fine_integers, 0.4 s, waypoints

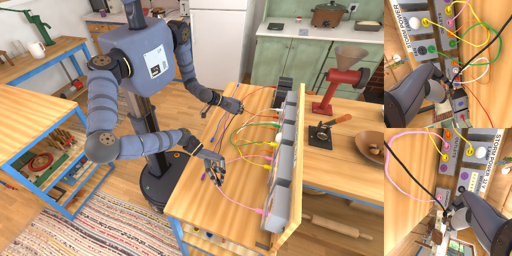R 563 -219 1003, 59 -57 -57, 70 71 2, 2, tips 15 34 125, 16 57 126, 7 45 63, -11 43 56, -22 42 52. L 454 215 1000, 24 79 -57, -96 27 -3, 2, tips 15 -34 124, 16 -57 126, 7 -45 63, -10 -42 56, -22 -42 51. Base. Camera 742 -581 1691, -44 56 -70, 82 56 -7
56267,-21890,100264,8486,20392,-4209,214,1471,3397,12473,1633,5698,12622,669,4524,6296,-1056,4314,5614,-2210,4159,5154,45404,21458,99998,-13744,17974,6925,186,1474,-3416,12424,1584,-5693,12593,652,-4511,6309,-1045,-4235,5637,-2191,-4172,5132,0,0,0

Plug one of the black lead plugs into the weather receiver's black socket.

58054,-24913,101553,5801,21105,-2811,0,1495,4333,12161,1731,4716,12228,668,4529,6292,-1076,4342,5586,-2169,4162,5167,48837,12368,101358,-11028,19334,5562,0,1574,-4922,12025,1790,-4308,12102,650,-4504,6272,-1067,-4219,5630,-2153,-4169,5131,27,0,3
